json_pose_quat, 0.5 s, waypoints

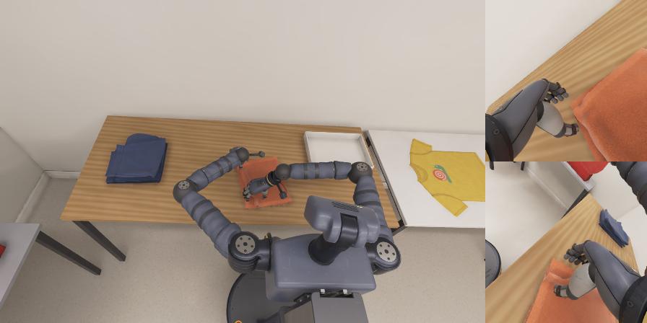R 407 151 71, 0 0 -100, -14 99 0, 61, tips 15 9 124, 21 85 125, 4 85 125, -13 85 122, -28 87 109. L 632 232 66, 1 0 -100, -99 -13 -1, 61, tips 15 -9 125, 21 -85 126, 4 -85 125, -12 -86 122, -28 -87 109. Base. Camera -177 284 1152, 60 -5 -80, 1 -100 7
{"right": {"position": [0.407, 0.151, 0.071], "rotation": [0.000, 0.070, -0.998, 0.001], "gripper": 0.061, "thumb": [0.015, 0.009, 0.124], "index": [0.021, 0.085, 0.125], "middle": [0.004, 0.085, 0.125], "ring": [-0.013, 0.085, 0.122], "little": [-0.028, 0.087, 0.109]}, "left": {"position": [0.632, 0.232, 0.066], "rotation": [0.004, -0.750, 0.661, -0.004], "gripper": 0.061, "thumb": [0.015, -0.009, 0.125], "index": [0.021, -0.085, 0.126], "middle": [0.004, -0.085, 0.125], "ring": [-0.012, -0.086, 0.122], "little": [-0.028, -0.087, 0.109]}, "base": [0.000, 0.000, 0.000]}

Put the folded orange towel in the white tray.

{"right": {"position": [0.447, 0.060, 0.077], "rotation": [0.000, -0.226, -0.974, 0.002], "ring": [-0.013, 0.086, 0.122]}, "left": {"position": [0.578, 0.199, 0.063], "rotation": [-0.007, -0.697, 0.717, -0.007], "little": [-0.028, -0.088, 0.109]}}
